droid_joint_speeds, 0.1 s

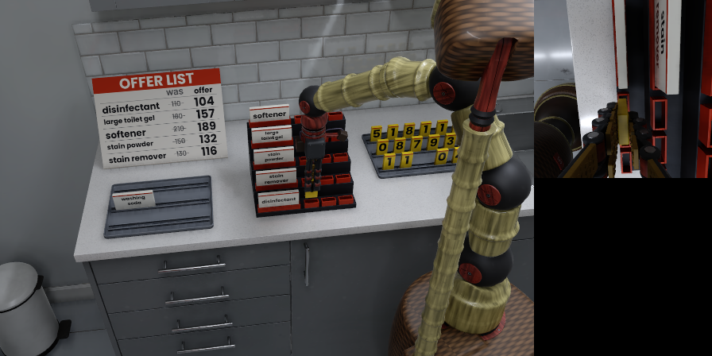R joints -19 2 24 96 0 56 -50, 525 172 109, 1 1 -100, 94 -35 1, 11. Torso joints 150. Base. Camera -540 814 1142, 70 -33 -63, -45 -89 -3

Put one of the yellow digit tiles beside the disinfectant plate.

[0.01, 0.05, 0.05, 0.01, 0.00, -0.10, -0.01, 1.00, 0.000, 0.000, 0.000, 0.00]
